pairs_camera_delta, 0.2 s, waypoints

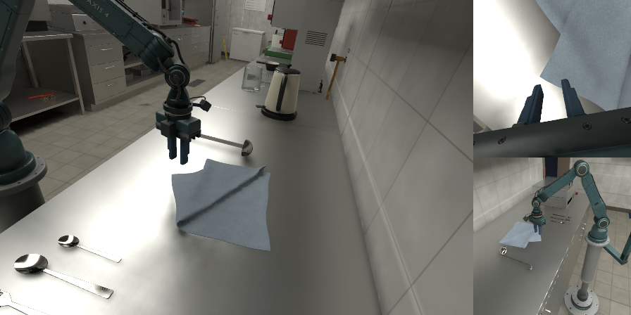R -158 -2 672, -11 85 52, 84 36 -40, 30. Camera 433, 12 -85 -51

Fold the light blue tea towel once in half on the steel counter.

position x=-7 y=+14 z=+7 rotation rx=+0.0 ry=-0.3 rz=+0.0
